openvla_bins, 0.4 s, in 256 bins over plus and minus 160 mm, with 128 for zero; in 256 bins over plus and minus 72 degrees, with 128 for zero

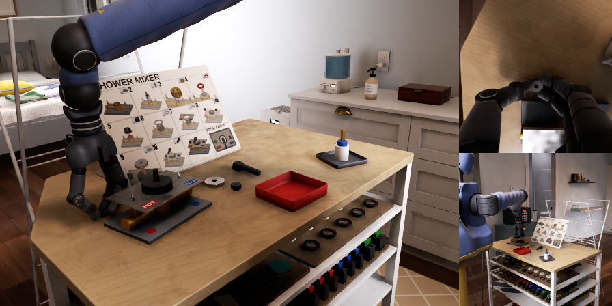R -285 122 880, 5 93 35, 57 -32 76, 12, tips 0 -20 176, 15 15 178, -15 15 178. Camera 420, -4 -94 -33

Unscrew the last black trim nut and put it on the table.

128 125 126 128 128 128 0 128 129 127 128 128 128 128 128 128
